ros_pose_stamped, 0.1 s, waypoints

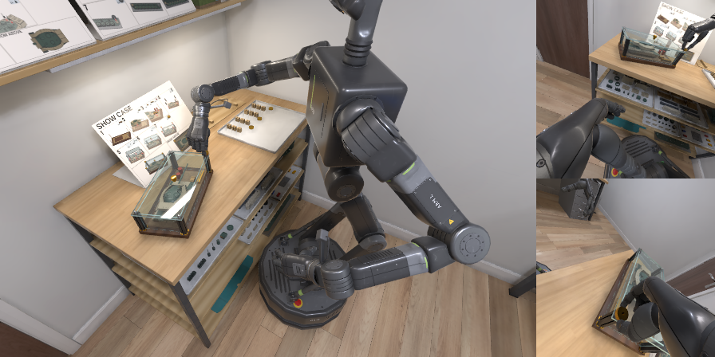R 451 -178 129, 2 3 -100, 21 98 4, 11, tips 12 28 125, 19 63 125, 7 45 69, -10 41 63, -21 41 56. L 153 258 55, -21 -72 -66, -97 9 21, 96, tips 15 12 123, 21 -106 124, 4 -106 125, -13 -107 122, -28 -104 102. Base. Camera 286 685 804, -8 -71 -70, -99 10 1
right_pose: {position: {x: 0.4507, y: -0.1784, z: 0.1293}, orientation: {x: 0.107, y: 0.994, z: 0.017, w: 0.010}}
right_gripper: {position: 0.0107}
right_thumb: {thumb_x: 0.0120, thumb_y: 0.0280, thumb_z: 0.1246}
right_index: {index_x: 0.0186, index_y: 0.0625, index_z: 0.1253}
right_middle: {middle_x: 0.0065, middle_y: 0.0449, middle_z: 0.0695}
right_ring: {ring_x: -0.0097, ring_y: 0.0407, ring_z: 0.0628}
right_little: {little_x: -0.0215, little_y: 0.0408, little_z: 0.0564}
left_pose: {position: {x: 0.1531, y: 0.2579, z: 0.0546}, orientation: {x: 0.644, y: -0.643, z: 0.200, w: 0.363}}
left_gripper: {position: 0.0960}
left_thumb: {thumb_x: 0.0151, thumb_y: 0.0120, thumb_z: 0.1231}
left_index: {index_x: 0.0211, index_y: -0.1057, index_z: 0.1242}
left_middle: {middle_x: 0.0040, middle_y: -0.1062, middle_z: 0.1253}
left_ring: {ring_x: -0.0125, ring_y: -0.1069, ring_z: 0.1215}
left_little: {little_x: -0.0281, little_y: -0.1044, little_z: 0.1022}
base: {forward: 0.0000, left: 0.0000, turn_left: 0.000}

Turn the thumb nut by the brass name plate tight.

right_pose: {position: {x: 0.4503, y: -0.1785, z: 0.1303}, orientation: {x: 0.108, y: 0.994, z: 0.017, w: 0.009}}
right_gripper: {position: 0.0091}
right_thumb: {thumb_x: 0.0170, thumb_y: 0.0269, thumb_z: 0.1242}
right_index: {index_x: 0.0150, index_y: 0.0644, index_z: 0.1254}
right_middle: {middle_x: 0.0065, middle_y: 0.0448, middle_z: 0.0686}
right_ring: {ring_x: -0.0098, ring_y: 0.0408, ring_z: 0.0625}
right_little: {little_x: -0.0210, little_y: 0.0407, little_z: 0.0549}
left_pose: {position: {x: 0.1534, y: 0.2583, z: 0.0544}, orientation: {x: 0.644, y: -0.644, z: 0.200, w: 0.361}}
